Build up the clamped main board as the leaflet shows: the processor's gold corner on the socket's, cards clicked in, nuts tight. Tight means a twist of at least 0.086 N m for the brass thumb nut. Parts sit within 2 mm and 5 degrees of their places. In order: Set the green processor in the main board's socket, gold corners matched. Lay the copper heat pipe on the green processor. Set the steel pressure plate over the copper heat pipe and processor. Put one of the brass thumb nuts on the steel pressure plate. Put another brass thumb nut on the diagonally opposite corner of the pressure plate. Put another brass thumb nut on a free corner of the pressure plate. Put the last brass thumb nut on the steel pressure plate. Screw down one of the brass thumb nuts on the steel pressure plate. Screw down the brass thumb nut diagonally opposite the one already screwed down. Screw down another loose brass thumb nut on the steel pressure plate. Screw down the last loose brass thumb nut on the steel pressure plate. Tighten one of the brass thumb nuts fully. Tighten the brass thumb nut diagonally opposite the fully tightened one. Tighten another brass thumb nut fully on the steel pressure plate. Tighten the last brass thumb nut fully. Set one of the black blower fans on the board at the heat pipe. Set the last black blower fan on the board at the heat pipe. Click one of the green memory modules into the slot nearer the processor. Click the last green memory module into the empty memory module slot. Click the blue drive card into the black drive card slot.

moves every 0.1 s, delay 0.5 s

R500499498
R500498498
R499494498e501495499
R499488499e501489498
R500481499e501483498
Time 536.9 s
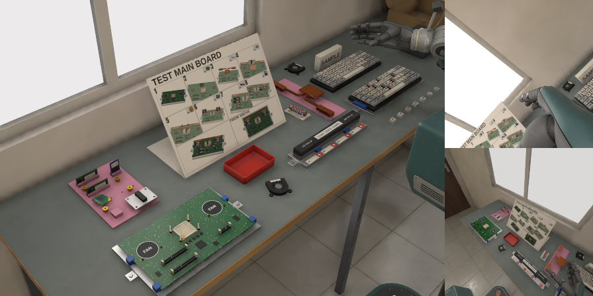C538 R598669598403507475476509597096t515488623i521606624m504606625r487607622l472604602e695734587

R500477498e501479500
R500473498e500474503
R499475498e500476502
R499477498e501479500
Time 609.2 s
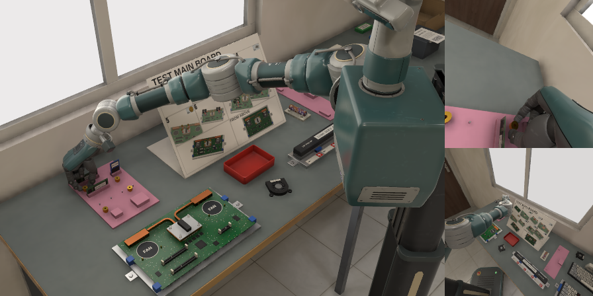C538 R400740516505600498406504467004t516533624i516559625m507544568r490541560l478540554e499666534

R532484492502501511500
R537488488502502513500
R538491482501502514500t500505499i501495499m500500499
R538493478501501514500t500506498i501494498r500500499l500500499e534517523
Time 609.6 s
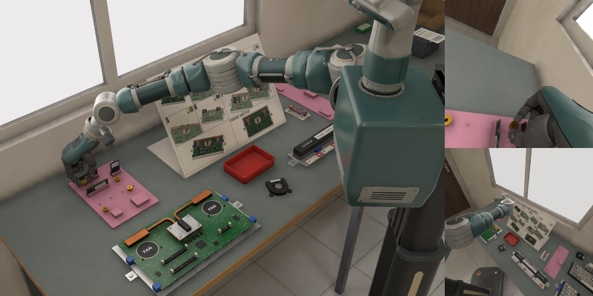C538 R401734516504600498406503467003t516533624i516559625m507544568r490541560l478540554e501662539

R540495475501501514500t500507498i501493498m500501498r500501498l500501499e536528518
R544495471501502514500t500508498i501492498m500501497l500501498
R546494466499502510500i501492497r499501498
R546495463497502501500t501509497i502491497m500500498r499501498l500501498
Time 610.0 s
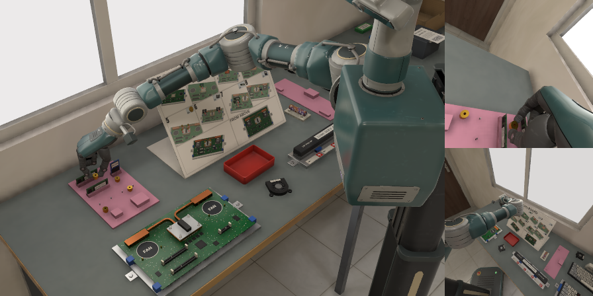C538 R412727514489599501405490469003t516533624i516559625m507544568r490541560l478540554e512655555

R544498461496502492500t501510497i501490497
R542500460496501484500m500500499
R540502461497501480500e484498492
R538503464498501480500e481499489
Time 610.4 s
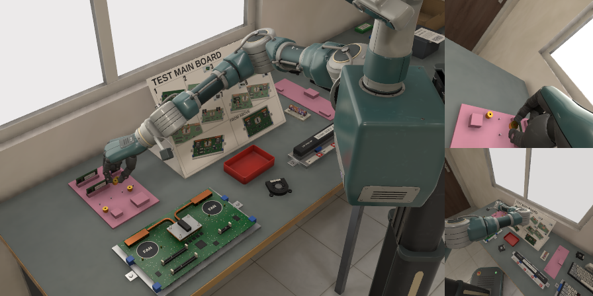C538 R428725504469595502409471471003t515534624i516559625m507545565r490542558l478541553e527664563

R534506468499501483500e483503488
R526508476500501487500e488505490
R517509485500501492500
R509508492t501508498i501492498r500500499
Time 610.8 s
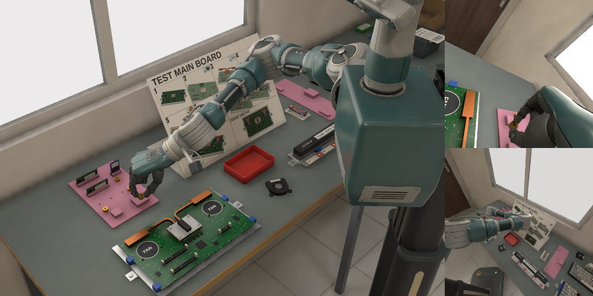C538 R447724488477597498406477475002t515534624i516558625m507545563r490543557l478542551e529668563

R504506497500500498500t501505499i501495499
Rt501503499i501496499m500500502r500499501l501499501
Rr500499502l501499502
Rm500499503r500499503
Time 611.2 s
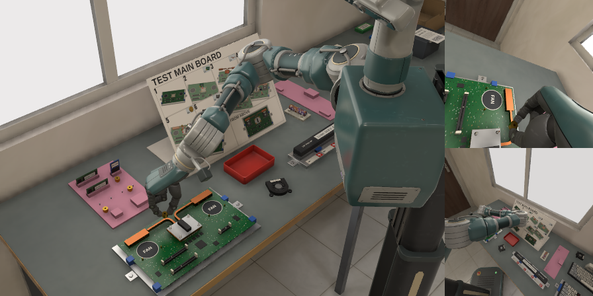C538 R461727475500600496403499477002t515534624i516558625m507545563r490543556l478542551e522669558

Rt500505499l501499502
hold
R500500499
R500501499
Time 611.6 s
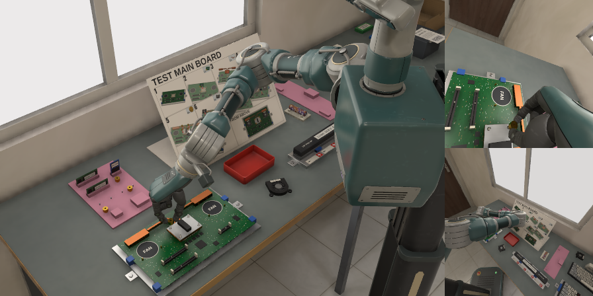C538 R464729473505600496403504477003t515534624i516559626m507545563r490543556l478542551e521670557

R500501499
hold
hold
R501501500500500504500
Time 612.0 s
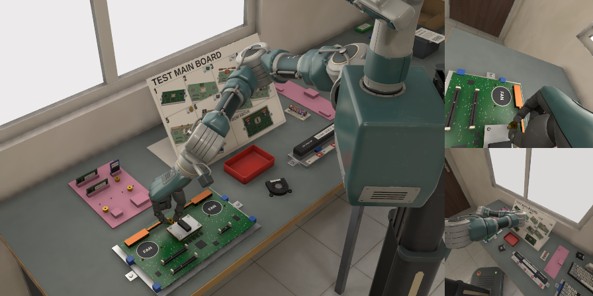C538 R463729473504600496403504477003t515533624i516559625m507544566r490542559l479540554e521670557

R502503500500500508500
R503506500500500508500
R502507500500502505500
R501507499500511502500
